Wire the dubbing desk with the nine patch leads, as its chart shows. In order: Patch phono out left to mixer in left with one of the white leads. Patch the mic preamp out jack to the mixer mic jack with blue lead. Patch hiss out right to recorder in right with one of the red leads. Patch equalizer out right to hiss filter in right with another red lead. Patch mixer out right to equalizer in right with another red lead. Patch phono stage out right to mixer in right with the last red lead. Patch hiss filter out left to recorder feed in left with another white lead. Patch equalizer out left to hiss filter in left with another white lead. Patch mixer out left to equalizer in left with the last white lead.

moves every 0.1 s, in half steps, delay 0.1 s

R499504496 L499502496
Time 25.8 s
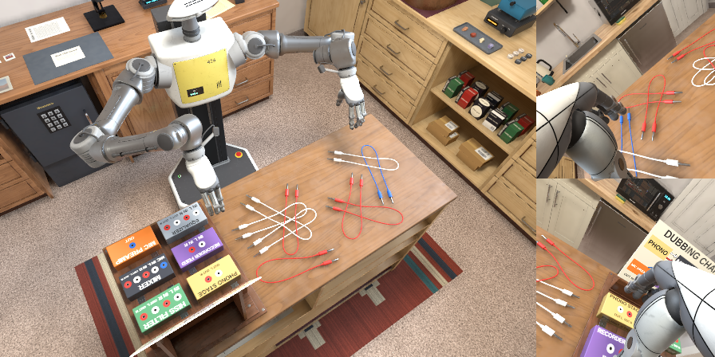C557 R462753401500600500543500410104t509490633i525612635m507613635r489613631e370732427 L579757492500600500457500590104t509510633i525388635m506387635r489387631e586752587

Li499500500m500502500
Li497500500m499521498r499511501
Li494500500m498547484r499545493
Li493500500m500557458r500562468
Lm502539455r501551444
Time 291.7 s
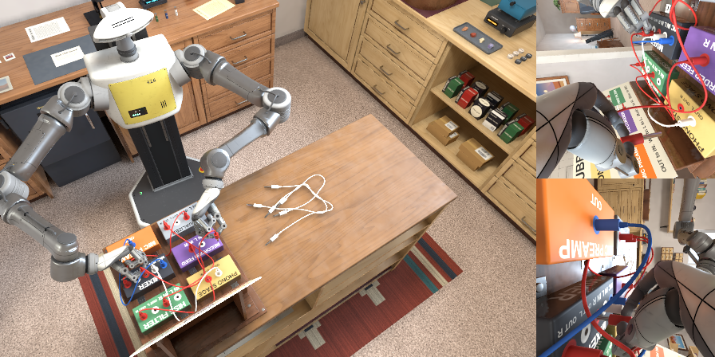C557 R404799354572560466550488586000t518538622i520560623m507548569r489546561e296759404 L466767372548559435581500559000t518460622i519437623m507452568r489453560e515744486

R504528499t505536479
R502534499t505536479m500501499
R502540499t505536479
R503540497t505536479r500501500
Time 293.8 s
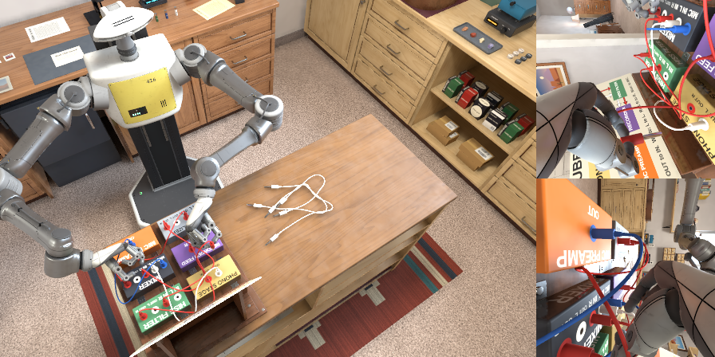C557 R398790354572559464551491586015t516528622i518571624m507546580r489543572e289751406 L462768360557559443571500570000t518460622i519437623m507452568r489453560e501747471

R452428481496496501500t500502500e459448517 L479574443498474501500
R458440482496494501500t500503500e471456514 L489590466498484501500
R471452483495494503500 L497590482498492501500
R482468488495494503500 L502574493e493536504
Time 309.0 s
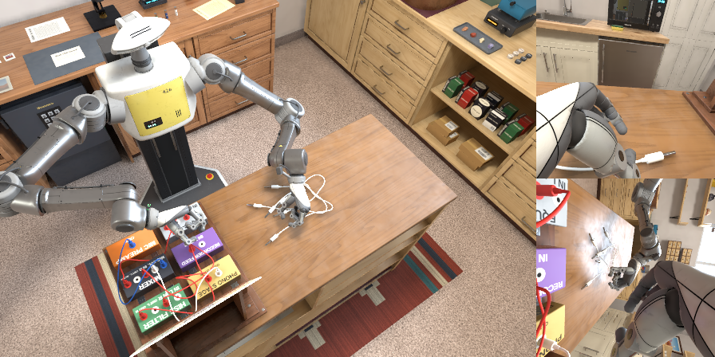C557 R452770373570556455554500584012t516531622i518571624m507546580r489543572e320729382 L523806404451574454432500573012t516469622i518429624m507453580r489457571e531797529

hold
hold
R500502494
L504504499
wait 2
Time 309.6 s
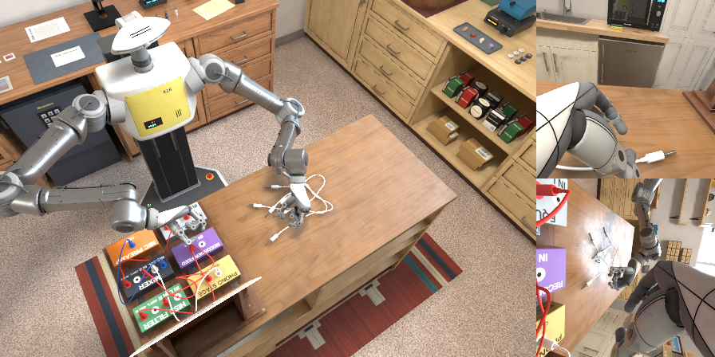C557 R452770373570556455554500584012t516531622i518571624m507546580r489543572e321729382 L524806404451574454432500573012t516469622i518429624m507453580r489457571e531797529

hold
L488518485
L474534472
L466542465
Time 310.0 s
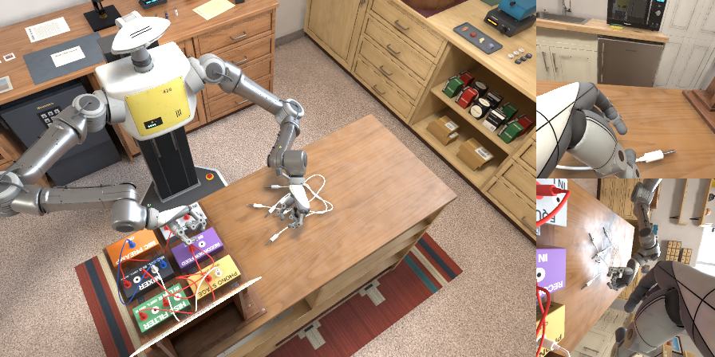C557 R452770373570556455554500584012t516531622i518571624m507546580r489543572e320729382 L521809402451574454432500573012t516469622i518429624m507453580r489457571e530799526

L467544467
R498502494 L467548469
L472552472
L483544484
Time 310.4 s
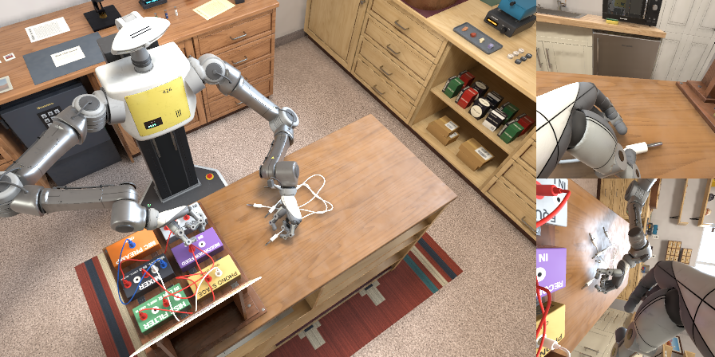C557 R452770373570556455554500584012t516531622i518571624m507546580r489543572e320729382 L514818396451574454432500573012t516469622i518429624m507453580r489457571e524806521

L496530493
L501516498
hold
hold
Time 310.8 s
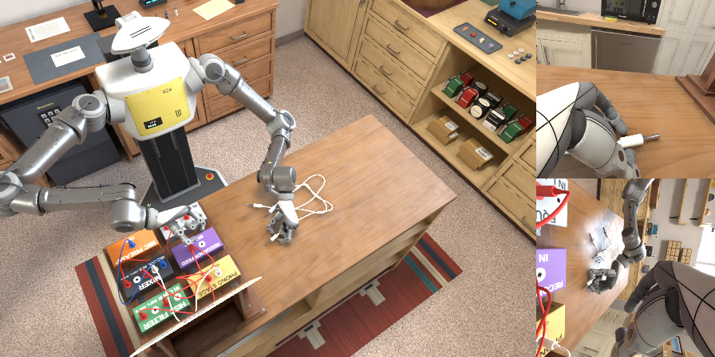C557 R452770373570556455554500584012t516531622i518571624m507546580r489543572e320729382 L513820395451574454432500573012t516469622i518430624m507453580r489457571e522807521

hold
Lt500497500i500504500
Lt501496500i501505500
Lt501496500i501505500
